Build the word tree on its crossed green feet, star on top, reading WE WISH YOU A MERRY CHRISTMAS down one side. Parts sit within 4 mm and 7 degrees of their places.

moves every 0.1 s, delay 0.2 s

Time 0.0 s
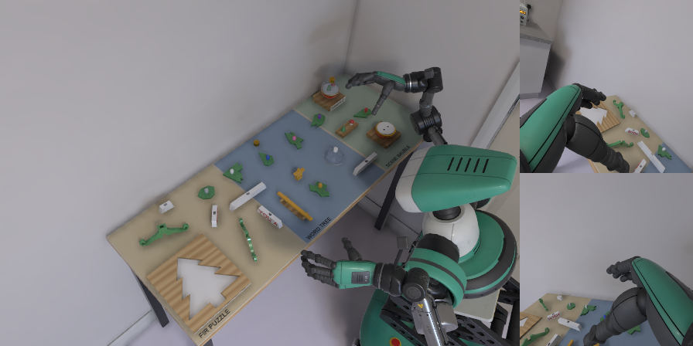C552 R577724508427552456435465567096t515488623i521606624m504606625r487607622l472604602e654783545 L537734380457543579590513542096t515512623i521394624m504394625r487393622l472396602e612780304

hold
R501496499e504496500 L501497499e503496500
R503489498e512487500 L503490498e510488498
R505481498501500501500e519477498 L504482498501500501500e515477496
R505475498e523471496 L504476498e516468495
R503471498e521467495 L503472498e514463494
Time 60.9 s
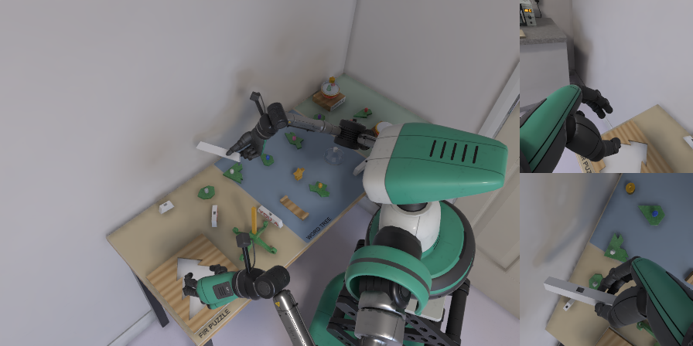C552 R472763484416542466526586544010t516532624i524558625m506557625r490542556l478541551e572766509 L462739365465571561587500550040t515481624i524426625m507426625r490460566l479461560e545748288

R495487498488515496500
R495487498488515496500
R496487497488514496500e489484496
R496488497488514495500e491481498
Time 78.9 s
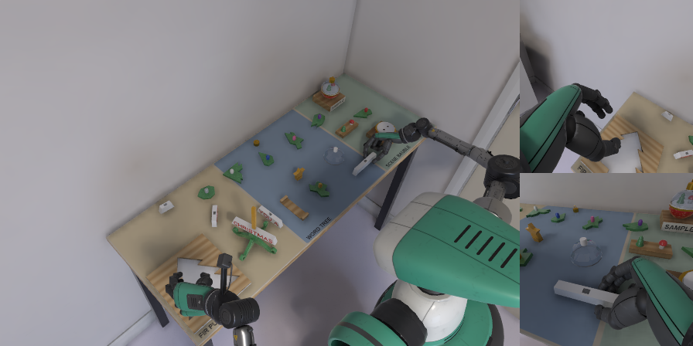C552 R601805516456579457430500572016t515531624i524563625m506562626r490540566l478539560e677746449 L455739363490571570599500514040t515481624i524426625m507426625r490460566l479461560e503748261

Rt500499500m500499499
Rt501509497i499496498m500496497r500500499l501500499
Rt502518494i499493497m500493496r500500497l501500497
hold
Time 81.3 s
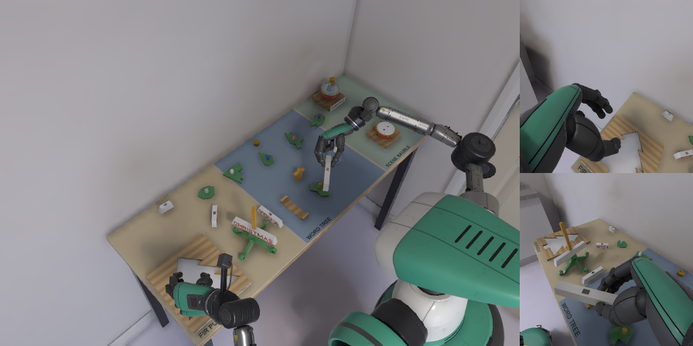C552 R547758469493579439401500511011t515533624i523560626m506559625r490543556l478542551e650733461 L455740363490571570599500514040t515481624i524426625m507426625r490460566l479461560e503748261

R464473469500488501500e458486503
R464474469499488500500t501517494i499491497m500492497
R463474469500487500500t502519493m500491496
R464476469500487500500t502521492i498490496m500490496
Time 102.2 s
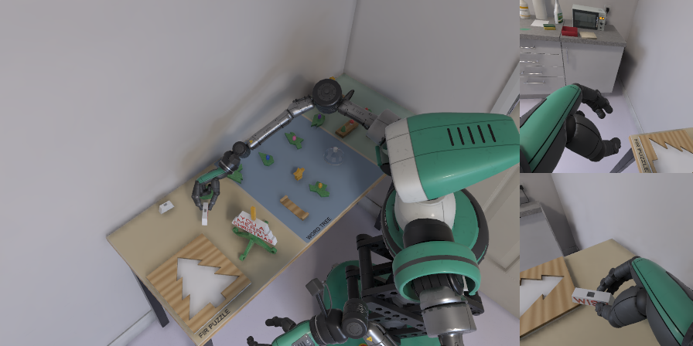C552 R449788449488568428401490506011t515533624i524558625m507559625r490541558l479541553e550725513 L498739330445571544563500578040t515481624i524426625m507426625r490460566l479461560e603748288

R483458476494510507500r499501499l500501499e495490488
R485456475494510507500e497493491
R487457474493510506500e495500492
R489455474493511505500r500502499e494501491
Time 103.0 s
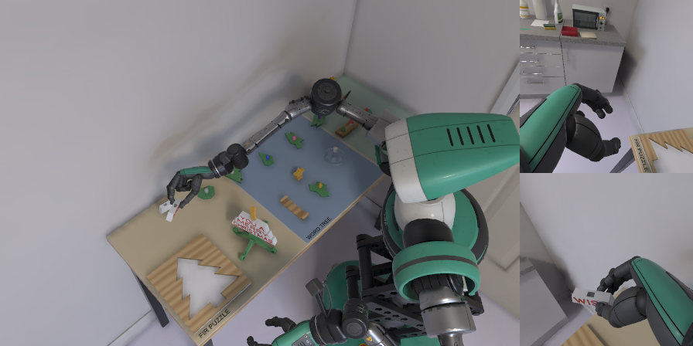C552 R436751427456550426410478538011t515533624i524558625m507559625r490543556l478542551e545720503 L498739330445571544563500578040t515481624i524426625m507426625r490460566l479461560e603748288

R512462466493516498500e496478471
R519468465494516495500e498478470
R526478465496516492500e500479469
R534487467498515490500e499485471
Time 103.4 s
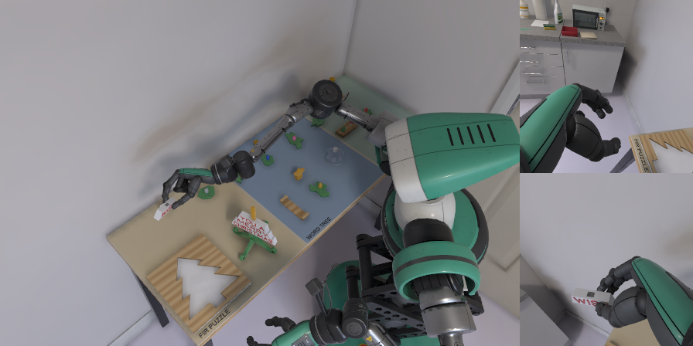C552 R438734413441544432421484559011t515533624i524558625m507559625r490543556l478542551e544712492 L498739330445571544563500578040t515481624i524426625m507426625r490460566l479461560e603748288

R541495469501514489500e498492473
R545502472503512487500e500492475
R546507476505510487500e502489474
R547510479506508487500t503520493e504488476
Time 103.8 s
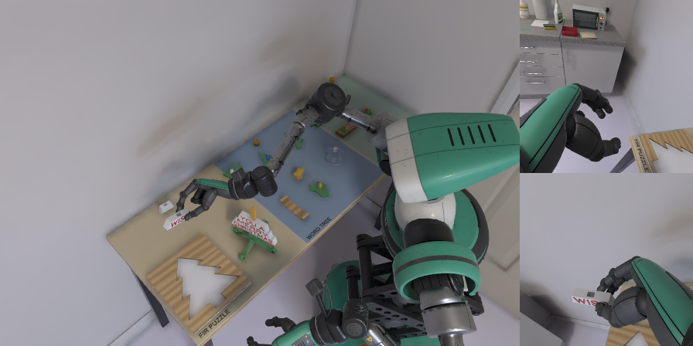C552 R453730400435552445434496575011t515533624i524558625m507559625r490543556l478542551e544707480 L498740330445571544563500578040t515481624i524426625m507426625r490460566l479461560e603748288

R548513483507507487500e503492478
R543513487507505489500e503493481
R533511491506503491500
R521507496504502494500
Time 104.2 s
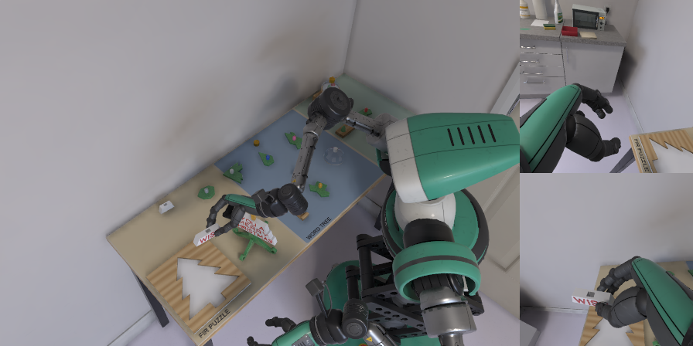C552 R473735393440568458443500582011t515533624i524558625m507559625r490543556l478542551e545703471 L498740330445571544563500578040t515481624i524426625m507426625r490460566l479461560e603748288

R509504499
hold
hold
hold
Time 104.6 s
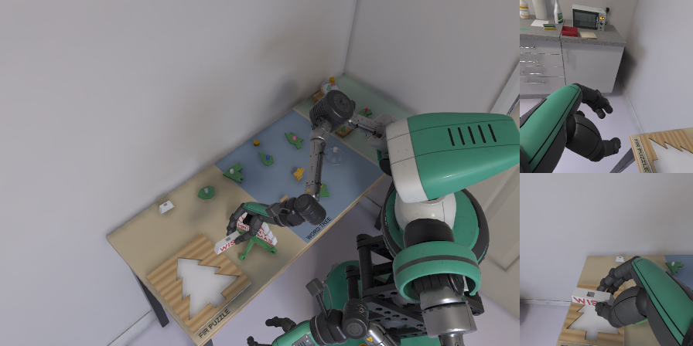C552 R481738391443573463445500583011t516533624i524558625m507559625r490543556l478542551e545702469 L498739330445571544563500578040t515481624i524426625m507426625r490460566l479461560e603748288

B500501499
B499505494
B498510487
R500499499501500500500 B498515480
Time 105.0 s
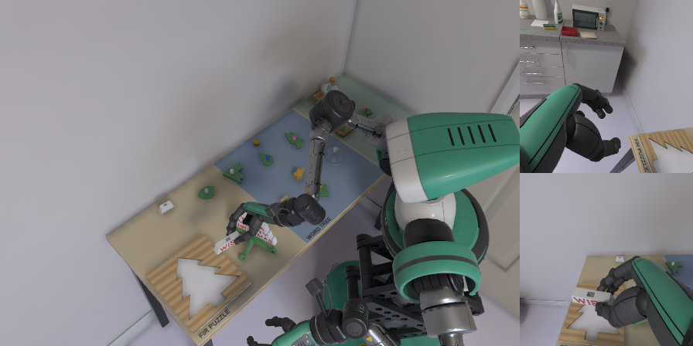C552 R481738392443574463445500584011t516533624i524558625m507559625r490543556l478542551e546702469 L498739331445571544563500578040t515481624i524426625m507426625r490460566l479461560e602748288

B497520474
B496525467
B496530461
B496534455
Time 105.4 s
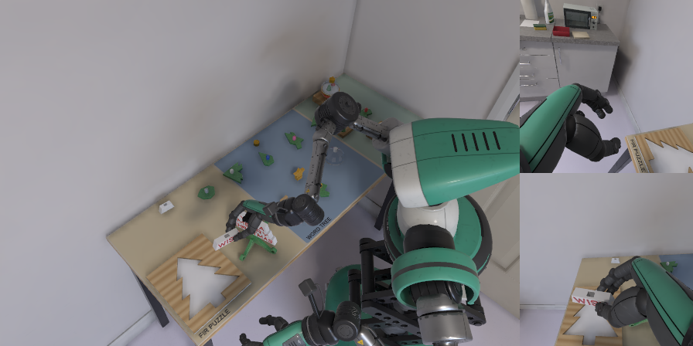C552 R480738394441574468452500587011t516533624i524558625m507559625r490543556l478542551e551702466 L492739332449571548569500573040t515481624i524426625m507426625r490460566l479461560e594748282

B495538450
Rt504521493i497489496m499491496 B494542445
B494545441
B495548437
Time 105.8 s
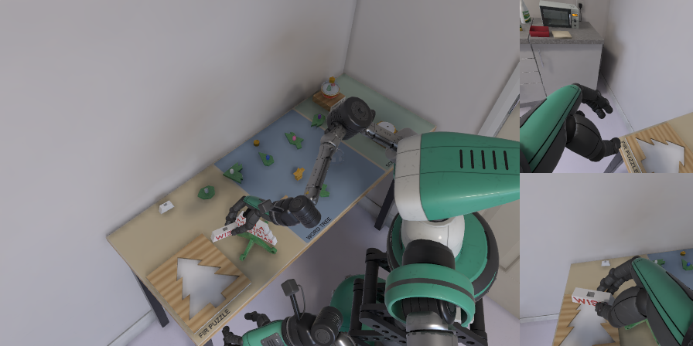C552 R479738399437574476465500594011t516533624i524559625m507559625r490543556l478542551e560702460 L482739336456571555578500562040t515481624i524426625m507426625r490460566l479461560e575748271

B495551434
B494553431
B494554429
B494555427
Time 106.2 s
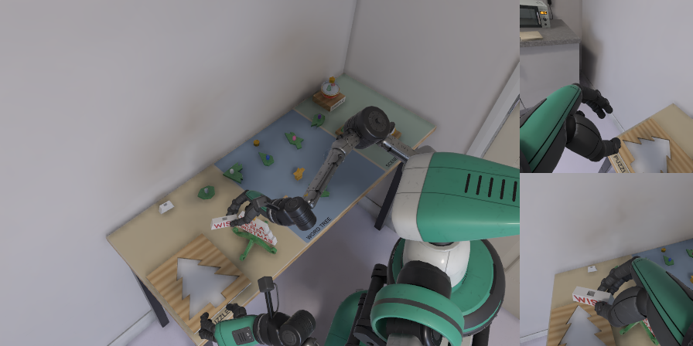C552 R479738406433574489483500599010t516533624i523559626m506559625r490543556l478542551e570702451 L470739343468571563589500546040t515481624i524426625m507426625r490460566l479461560e549748262

B494556427
B494556427
Rt502520492i499488495 B494556427
B494554428
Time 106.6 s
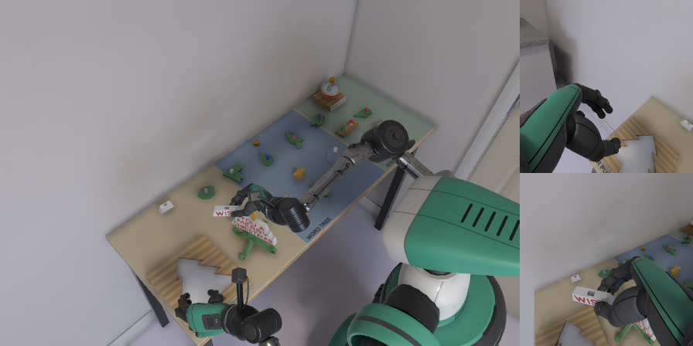C552 R481738413433574503505500600010t517533624i523559626m506559625r490543556l478542551e579702438 L458739354482571568597500526040t515481624i524426625m507426625r490460566l479461560e518748258

B494553431
B494551434
B494549436
B495545439
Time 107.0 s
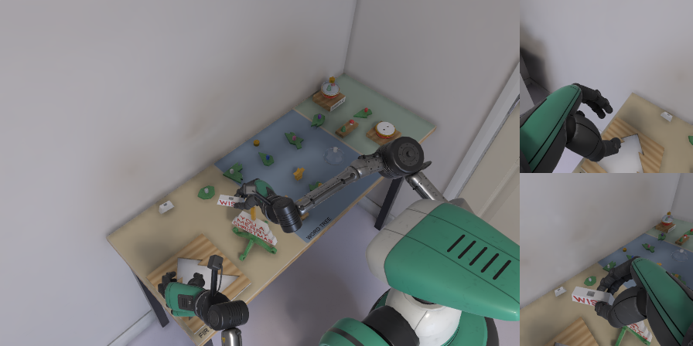C552 R483738420435574517525500597010t516533624i525559625m506559625r490543556l478542551e584702424 L449739366496571570600500505040t515481624i524426625m507426625r490460566l479461560e488748260

B495542444
B495539449
B495535455
B496530460
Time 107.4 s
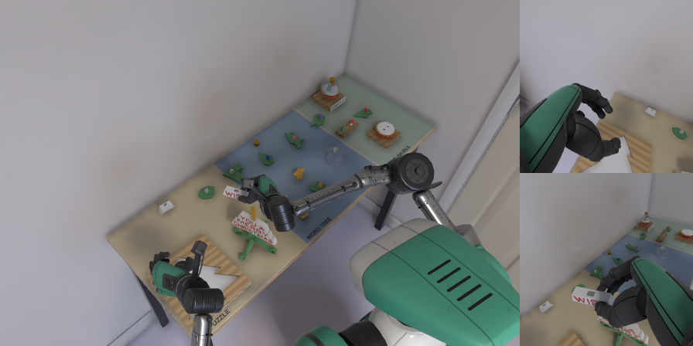C552 R486738425439574528541500591010t516533624i525559625m506559625r490543556l478542551e587702412 L444740378508571570599500489040t515481624i524426625m507426625r490460566l479461560e465748267

B496526466
B497521472
B498516479
B498510486
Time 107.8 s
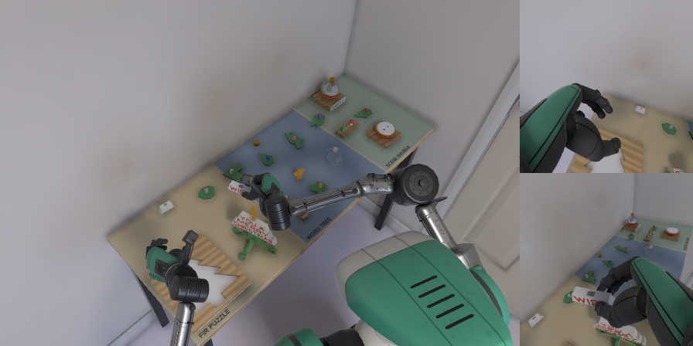C552 R489738427442574534550499587010t516533624i525559625m506559625r490543556l478542551e587702404 L442740385515571569598500478040t515481624i524426625m507426625r490460566l479461560e451748272

B499505493
hold
hold
hold
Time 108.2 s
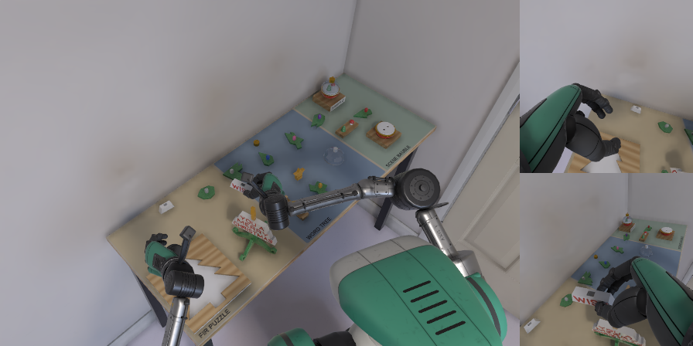C552 R490738428443574536552499585010t516533624i525559625m506559625r490543556l478542551e587702402 L441739387517571568597500476040t515481624i524426625m507426625r490460566l479461560e448748274

hold
R501501498
R510508493
R519516489
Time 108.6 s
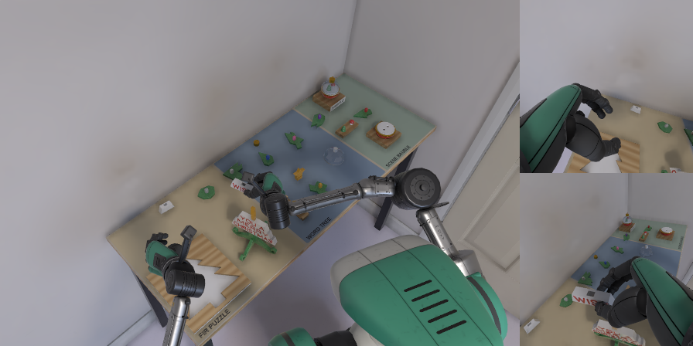C552 R490738428443574536552499585010t516533624i525559625m506559625r490543556l478542551e588702402 L441740387517571568597500476040t515481624i524426625m507426625r490460566l479461560e448748274

R520523488
R517524490
R509516494t501520493i497489496
R503506497
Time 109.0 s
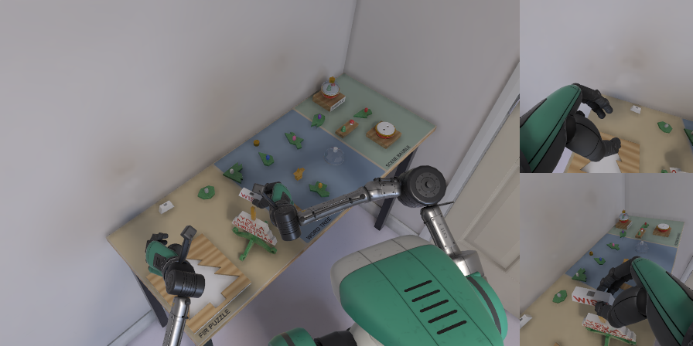C552 R497747424443574536552499585010t516533624i525559625m506559625r490543556l478542551e593704406 L442739387517571568597500476040t515481624i524426625m507426625r490460566l479461560e448748274

hold
hold
hold
hold
hold
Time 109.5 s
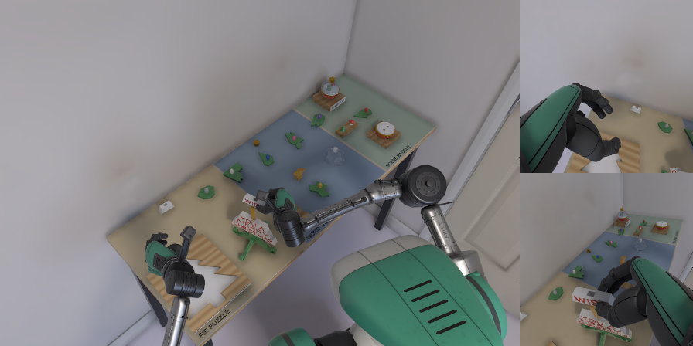C552 R498748423443574536552500585010t516533624i523559625m506559625r490543556l478542551e593705406 L442739387517571568597500476040t515481624i524426625m507426625r490460566l479461560e448748274

R501499500500501500500
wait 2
R500500500
hold
R499502501
R497505502501500500500e496499498
R495507503502500500500
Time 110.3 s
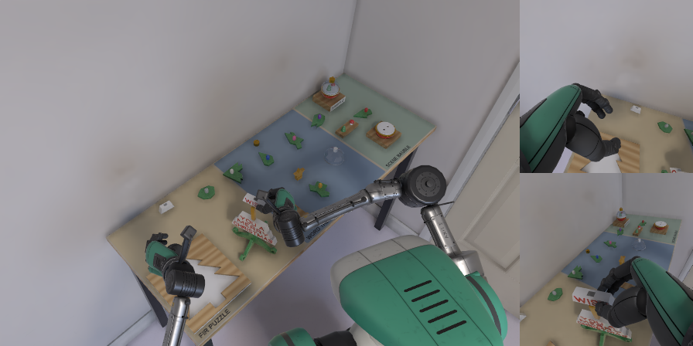C552 R498748423443574536553500585010t516533624i523559625m506559625r490543556l478542551e593705406 L442739387517571568597500476040t515481624i524426625m507426625r490460566l479461560e448748274

R495505503502501500500
R497506502
R499507501501500500500
R500508500
